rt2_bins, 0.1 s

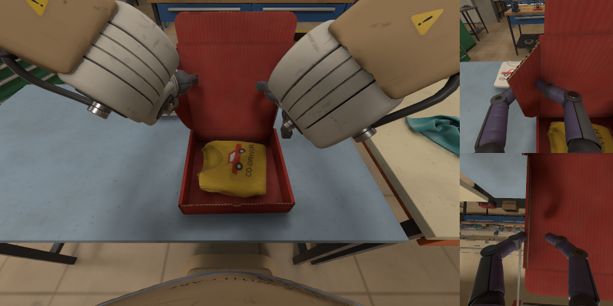R 492 -116 252, 90 -5 -43, 5 100 0, 30, tips 0 -24 146, 0 23 147. L 518 125 254, 91 4 -42, 4 -100 0, 3, tips 0 7 144, 0 -13 145. Base. Head 0 52. Camera 104 0 484, 61 0 -79, 0 -100 0

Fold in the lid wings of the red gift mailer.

0 128 129 128 128 128 128 225 128 128 128 128 128 128 128 128 128 128 128 128 255 128 128 128 128 128 128 128 128 128 128 128
